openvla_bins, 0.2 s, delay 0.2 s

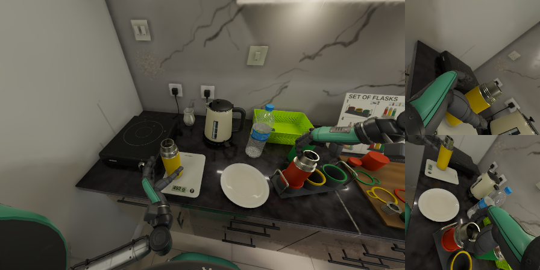R 358 72 451, 0 74 67, -70 -48 53, 44, tips 14 17 125, 24 75 125, 6 76 125, -10 43 56, -22 42 51. L -133 106 488, 34 -63 70, 94 23 -26, 96, tips 15 12 123, 22 -105 124, 4 -106 125, -13 -107 121, -28 -105 102. Base. Head 10 40. Camera 555, -1 -74 -67

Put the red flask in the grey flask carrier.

118 116 118 128 128 128 189 128 121 128 128 135 128 128 134 128 128 127 131 128 127 132 128 128 128 128 128 128 255 128 128 128 128 128 128 128 128 128 128 128 128 128 128 128 128 128 128 128 128
